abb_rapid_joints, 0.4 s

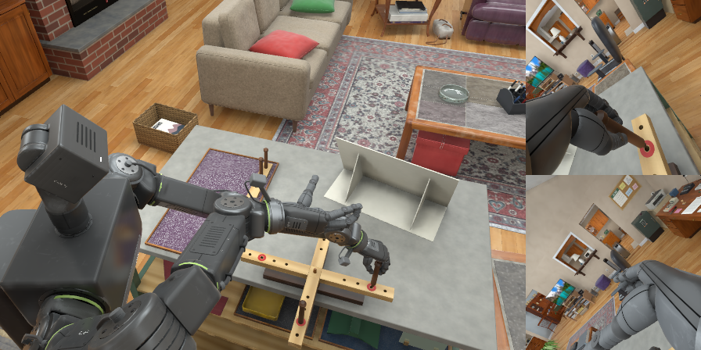R joints 139 24 -117 118 -143 65 26, 560 22 602, 68 73 -1, 72 -68 -15, 81, tips 13 -10 103, 18 89 104, 3 90 105, -11 90 102, -24 88 86. L joints 54 8 -31 50 20 -53 15, 740 142 167, 13 -3 -99, -99 10 -14, 8, tips 14 -28 105, 18 -51 106, 3 -48 105, -10 -44 103, -23 -44 92. Torso joints 876. Base. Camera 416 -528 1165, 1 73 -68, 100 -2 -1
T_ROB_R: MoveAbsJ [139.5,23.9,-116.8,118.0,-143.3,65.3,26.3], vmax, fine, tool0;
T_ROB_R: g_MoveTo 80.6;
T_ROB_R: Set_thumb [12.5,-10.4,103.3];
T_ROB_R: Set_index [17.8,89.0,104.3];
T_ROB_R: Set_middle [3.3,89.6,105.3];
T_ROB_R: Set_ring [-10.6,89.9,102.2];
T_ROB_R: Set_little [-23.6,87.9,85.7];
T_ROB_L: MoveAbsJ [54.2,8.5,-31.2,50.4,20.4,-53.4,14.5], vmax, fine, tool0;
T_ROB_L: g_MoveTo 8.3;
T_ROB_L: Set_thumb [13.5,-28.5,104.7];
T_ROB_L: Set_index [18.0,-51.4,105.6];
T_ROB_L: Set_middle [3.2,-47.5,105.4];
T_ROB_L: Set_ring [-10.5,-43.7,102.5];
T_ROB_L: Set_little [-23.4,-44.5,92.1];
Set_torso [875.6];
Set_base [0.0,0.0,0.0];

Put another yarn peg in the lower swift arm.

T_ROB_L: MoveAbsJ [55.7,7.3,-31.3,46.2,21.3,-53.0,13.2], vmax, fine, tool0;
T_ROB_L: g_MoveTo 0.0;
T_ROB_L: Set_thumb [14.5,-33.3,103.6];
T_ROB_L: Set_index [17.7,-47.3,104.5];
T_ROB_L: Set_middle [3.4,-47.2,105.1];
T_ROB_L: Set_ring [-10.5,-43.6,102.5];
T_ROB_L: Set_little [-23.4,-44.4,92.2];
Set_base [-0.1,0.0,0.0];
